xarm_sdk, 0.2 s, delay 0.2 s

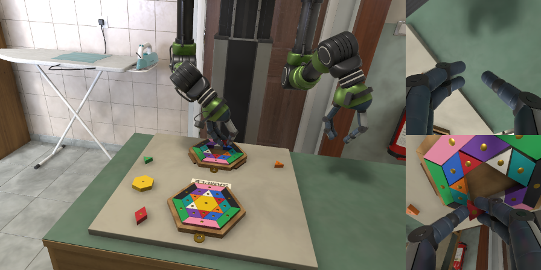R 385 -17 901, -19 33 -93, -52 -83 -19, 7, tips 0 -14 146, 12 10 147, -12 12 146. L 422 303 978, 0 0 -100, 58 81 -1, 21, tips 0 20 145, 12 -19 147, -12 -18 147. Base. Camera 1164 6 1307, -89 -11 -45, -15 99 5
right.set_servo_cartesian([384.5, -17.1, 900.7, -168.6, 19.1, -28.5])
right.set_gripper_position(50)
right.move_thumb(0.0, -13.9, 145.6)
right.move_index(11.5, 9.7, 146.9)
right.move_middle(-11.5, 11.6, 146.4)
left.set_servo_cartesian([422.2, 303.3, 978.0, -179.7, 0.0, 144.4])
left.set_gripper_position(141)
left.move_thumb(0.0, 19.5, 145.4)
left.move_index(11.5, -18.6, 146.5)
left.move_middle(-11.5, -18.3, 147.0)
base.move(0.0, 0.0, 0.0)

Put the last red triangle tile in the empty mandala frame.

right.set_servo_cartesian([383.7, -17.4, 883.7, -169.2, 18.9, -30.1])
right.set_gripper_position(0)
right.move_thumb(0.0, -8.9, 143.8)
right.move_index(11.5, 5.4, 145.1)
right.move_middle(-11.5, 7.3, 144.7)
left.set_servo_cartesian([422.0, 303.2, 978.1, -179.7, 0.0, 144.4])
left.set_gripper_position(142)
left.move_thumb(0.0, 19.4, 145.3)
left.move_index(11.5, -18.4, 146.5)
left.move_middle(-11.5, -18.2, 147.0)
base.move(0.0, 0.1, 0.0)
